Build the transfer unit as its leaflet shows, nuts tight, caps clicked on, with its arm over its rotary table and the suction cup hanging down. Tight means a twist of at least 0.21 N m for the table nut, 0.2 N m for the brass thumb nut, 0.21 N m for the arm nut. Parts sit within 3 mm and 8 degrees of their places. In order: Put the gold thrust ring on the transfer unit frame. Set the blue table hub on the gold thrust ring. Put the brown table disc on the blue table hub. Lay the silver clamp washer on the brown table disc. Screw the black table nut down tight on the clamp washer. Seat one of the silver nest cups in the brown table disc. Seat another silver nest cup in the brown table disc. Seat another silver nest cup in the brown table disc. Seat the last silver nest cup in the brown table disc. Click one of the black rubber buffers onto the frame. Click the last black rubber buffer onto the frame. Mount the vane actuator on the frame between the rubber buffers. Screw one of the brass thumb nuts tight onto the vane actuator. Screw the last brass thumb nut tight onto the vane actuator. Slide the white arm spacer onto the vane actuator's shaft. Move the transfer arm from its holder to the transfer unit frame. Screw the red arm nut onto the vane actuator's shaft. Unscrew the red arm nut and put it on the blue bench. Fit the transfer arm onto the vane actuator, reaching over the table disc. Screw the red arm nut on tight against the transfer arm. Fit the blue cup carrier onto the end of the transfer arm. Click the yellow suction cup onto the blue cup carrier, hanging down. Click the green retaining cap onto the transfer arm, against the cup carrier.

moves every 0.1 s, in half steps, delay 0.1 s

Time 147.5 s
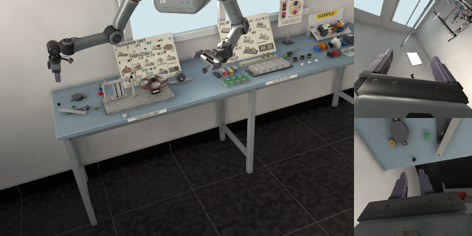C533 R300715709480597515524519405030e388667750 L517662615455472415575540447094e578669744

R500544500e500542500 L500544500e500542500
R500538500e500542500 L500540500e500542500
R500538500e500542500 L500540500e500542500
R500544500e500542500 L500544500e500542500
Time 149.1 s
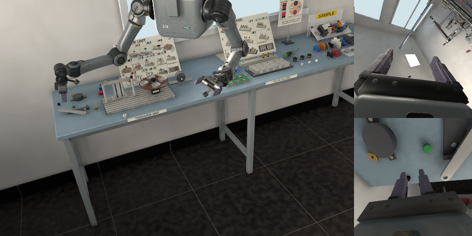C533 R300748709479597515524519405030e388700750 L517694615455472415575540447094e578701744

hold
hold
R475508508494500492500
R451514513487500482500
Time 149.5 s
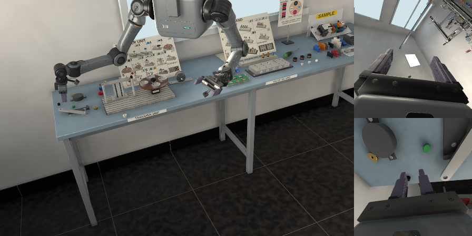C533 R299749710482597513524517405030e387698748 L517694615455472415575540447094e578701744

R447508515485500479500
R456504515486498480500
R469504513488498486500
R480504510492500488500
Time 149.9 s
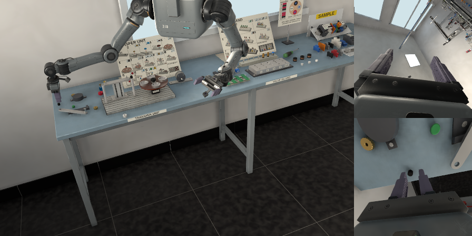C533 R289750713496600503527503404030e376688741 L517694615455472415575540447094e578701744

R489502505495500494500
R492500502496500497500
hold
hold
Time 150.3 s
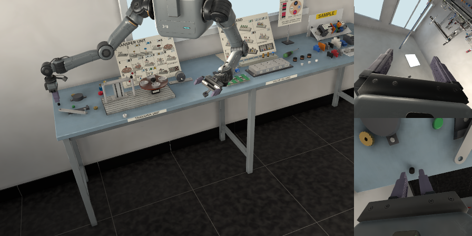C533 R287750714500600500527500404030e373684740 L517694615455472415575540447094e578701744

hold
hold
R501516502
R500532504
R499534503
